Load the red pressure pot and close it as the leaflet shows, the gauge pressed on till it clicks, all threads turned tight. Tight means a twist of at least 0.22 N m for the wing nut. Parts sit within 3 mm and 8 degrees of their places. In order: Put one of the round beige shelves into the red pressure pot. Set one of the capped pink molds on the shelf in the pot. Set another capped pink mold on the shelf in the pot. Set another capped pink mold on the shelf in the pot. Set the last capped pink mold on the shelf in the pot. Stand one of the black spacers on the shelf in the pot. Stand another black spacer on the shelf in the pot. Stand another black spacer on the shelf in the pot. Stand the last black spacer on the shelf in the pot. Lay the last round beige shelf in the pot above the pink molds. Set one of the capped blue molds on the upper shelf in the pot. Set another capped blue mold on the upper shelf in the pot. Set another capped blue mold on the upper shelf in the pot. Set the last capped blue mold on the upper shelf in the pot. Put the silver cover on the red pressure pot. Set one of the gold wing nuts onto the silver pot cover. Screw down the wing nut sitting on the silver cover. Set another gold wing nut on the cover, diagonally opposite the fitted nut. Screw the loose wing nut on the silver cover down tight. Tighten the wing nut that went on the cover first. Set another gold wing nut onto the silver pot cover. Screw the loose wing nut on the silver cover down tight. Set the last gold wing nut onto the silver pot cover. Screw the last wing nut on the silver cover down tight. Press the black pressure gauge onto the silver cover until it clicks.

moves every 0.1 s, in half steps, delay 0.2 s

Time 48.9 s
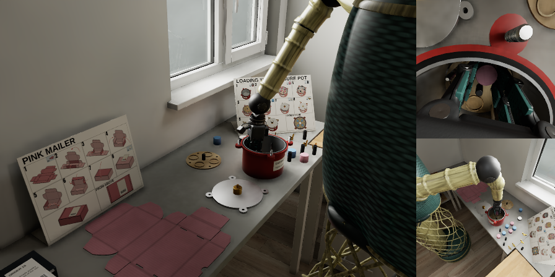C526 R546687590493600499490501600034e608523590

hold
R503504500
R503506500
R503506500
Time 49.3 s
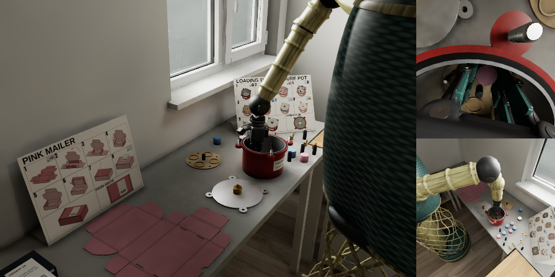C526 R546688590493600499490500599034e608524590

R501504499
R501506499
hold
R500504500
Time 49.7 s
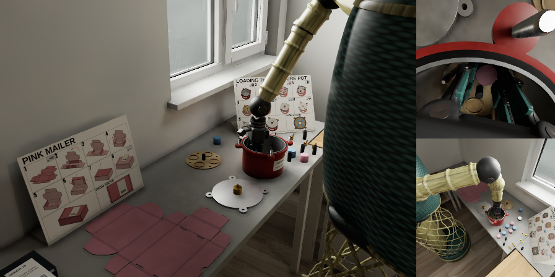C526 R546689590493600499490501599034e608525590

hold
R500502500
hold
hold
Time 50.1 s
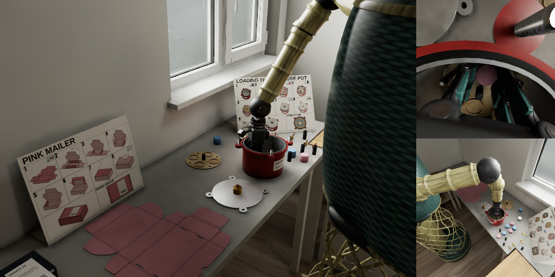C526 R546690590493600499490501599034e607525590

R500500500500500500510
R500500500500500500507
hold
hold
R500490497
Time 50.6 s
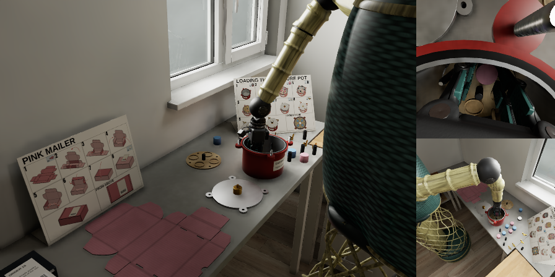C526 R546690590493600499490501599041e607526590

R500474497e513484501
R500448500e527464500
R500420500e538442497
R501400499e546430493
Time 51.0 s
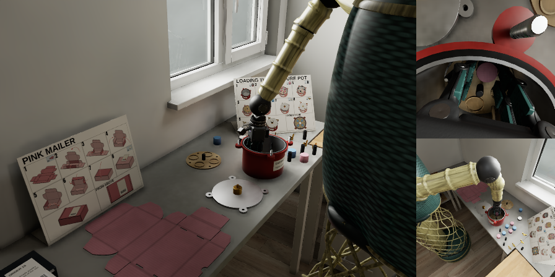C526 R546687590493600499490501600041e608524590

R506394500500502500500e552426490
R526408507499512499500e559432491
R558436517497526497500e568446494
R585466525497536497507e568460496
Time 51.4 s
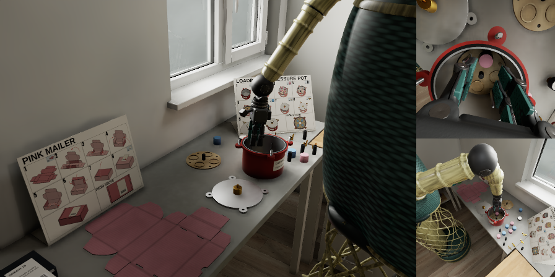C526 R548665590493600499492500600041e618509588

R598486529497542497500e566470498
R602494530497546497500e561474498
R605498530497546497500e559478497
R605498530498546496500e558480496
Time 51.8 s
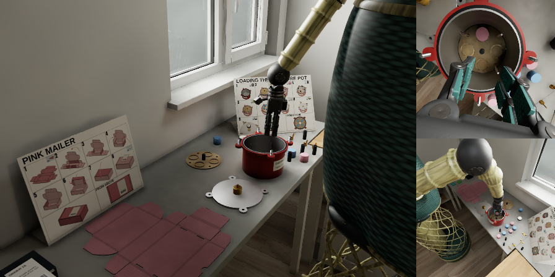C526 R566659596494600499520502598048e632499587

R603500529498546496500e556482494
R604502531500546497500e555484493
R604506531498548496500
R588524525498550496500
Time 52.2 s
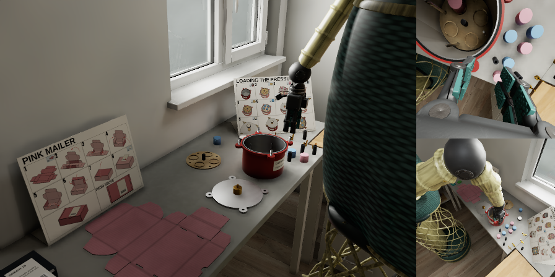C526 R589658602496600499553503585048e645494586

R562556518500552497500
R533582511500550497500
R509592505501546496500
R500582500501536496500
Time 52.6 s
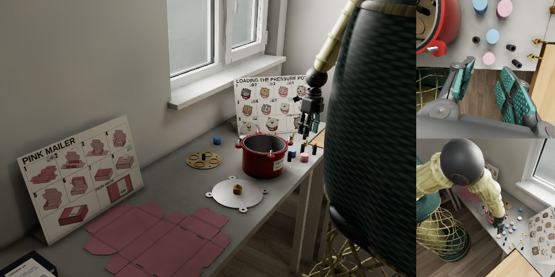C526 R607667607497600500581502559048e650495587

R499556499500524497500
R500528497500514500500
R500510500
hold
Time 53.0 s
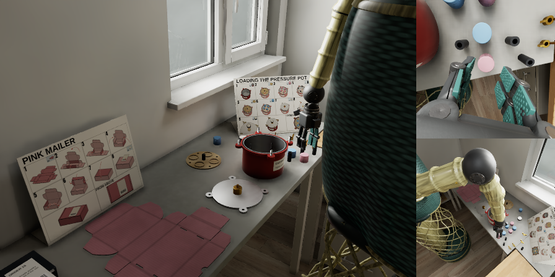C526 R607682608499600500593501538048e634507591

hold
hold
hold
hold
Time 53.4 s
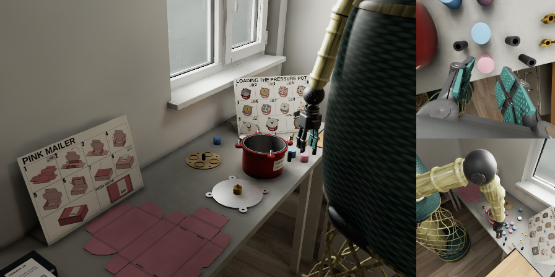C526 R607683608499600500593501537048e633508591

R500498497
R500498497
hold
hold
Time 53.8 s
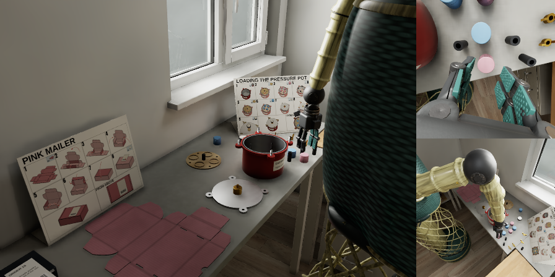C526 R607683608499600500593501537048e632508591

R497512506
R495526509e499528510
R496538504e492536512
R497542503e481538510
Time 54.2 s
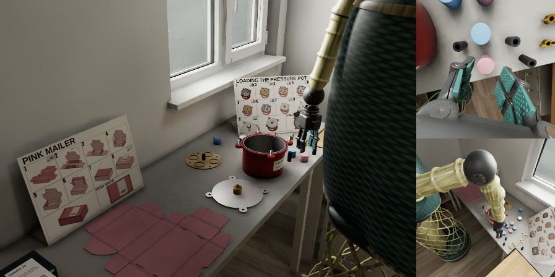C526 R607684608499600500593501537048e632509591

R499540501e479536508
R500532500e482528505
R500516497e487516502
R500504497e494504500
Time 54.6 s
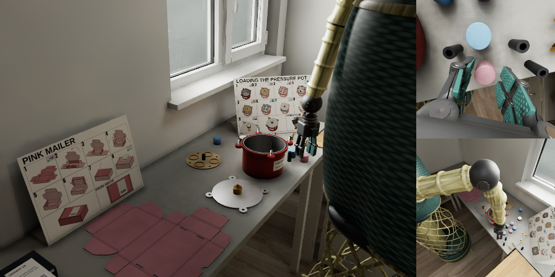C526 R606693609499600500593501537048e630517593

hold
hold
R500500500500500500483
hold
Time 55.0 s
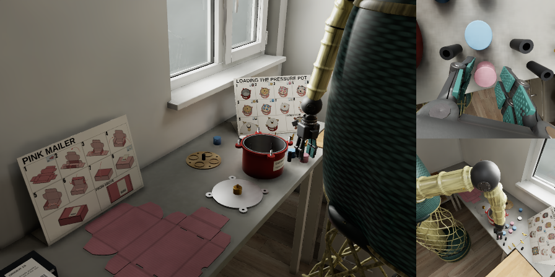C526 R606695609499600500593501537048e628519594

hold
hold
hold
R499498499500500500496
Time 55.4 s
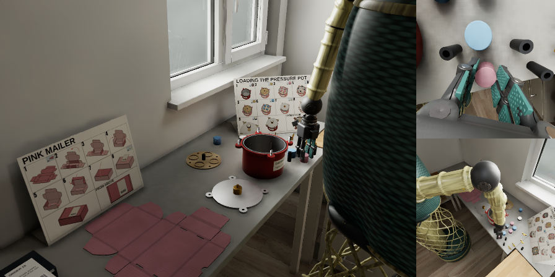C526 R606695609499600500593501537034e629519594

hold
hold
R500484500
R500466500
R499436499
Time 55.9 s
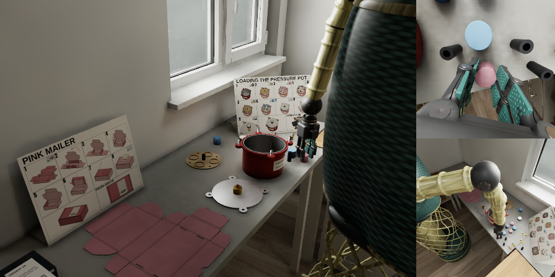C526 R606695609499600500593501537034e629519594

R500414497e541428481
R493402496e548420476
R483402495500502500500e541424472
R454418494501506499500e506438473
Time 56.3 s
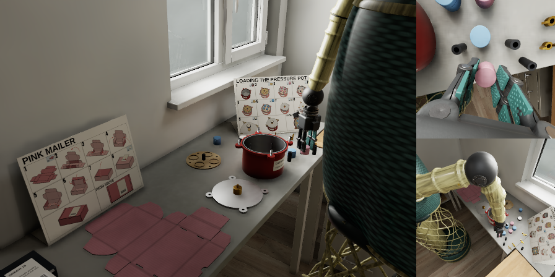C526 R606682609499600500593501537034e634507591

R426438490501510499500
R409456488501512499500
R402466487503514500500
R402472487504514501500
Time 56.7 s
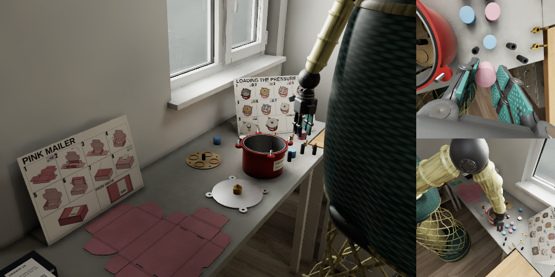C526 R597664608499600501594500533034e634493585

R402472487503512503500
R402472487503512503500e444488476
R404478487501514501500
R416500489501514501500
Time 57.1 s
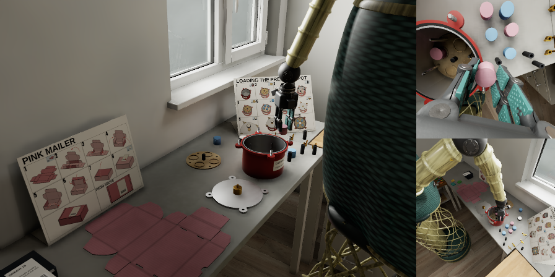C526 R576658605499600504597500523034e618489579

R436524491504514501500
R463534496504510501500
R486532498501506501500
R499518499
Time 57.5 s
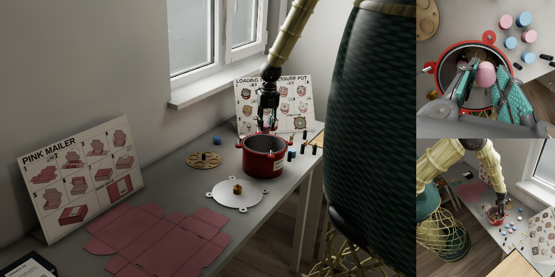C526 R558658603499600505599500513034e603490575

hold
hold
R499500499
hold
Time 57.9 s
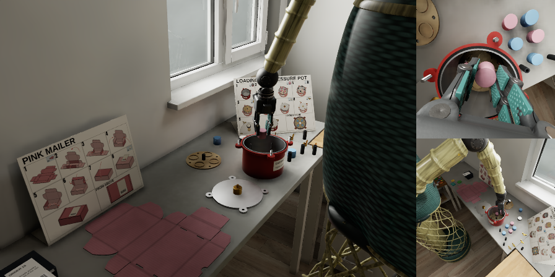C526 R556662603499600506599501510034e599493574

hold
hold
R501500501
hold
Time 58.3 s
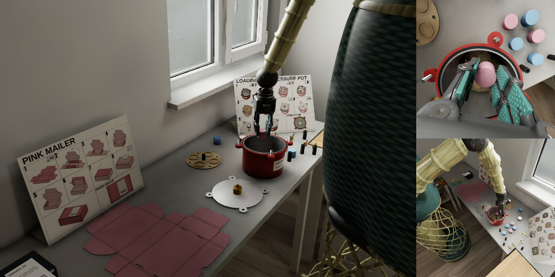C526 R556662603499600506599501510034e598493574

hold
hold
R500514500
R497530500
